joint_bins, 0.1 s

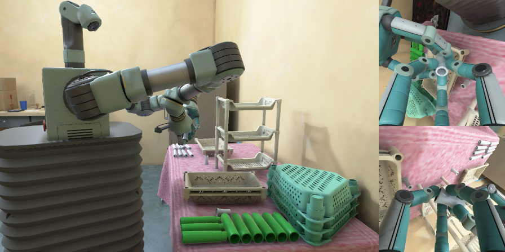R joints 109 25 -117 135 -155 57 -110, 435 29 209, 43 52 -73, 48 55 68, 14, tips 0 -13 145, 14 8 146, -15 9 146. L joints 72 29 -60 90 -104 114 131, 450 47 235, -40 -56 -73, -38 82 -42, 15, tips 0 15 145, 14 -7 145, -14 -7 146. Torso joints 313. Base. Camera -30 -961 459, 43 88 -17, 90 -44 1

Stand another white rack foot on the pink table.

128 128 128 128 128 128 128 24 128 126 128 131 129 129 125 129 129 128 128 128 128 128 128 128 1 128 129 129 129 128 129 127 127 129 128 128 128 128
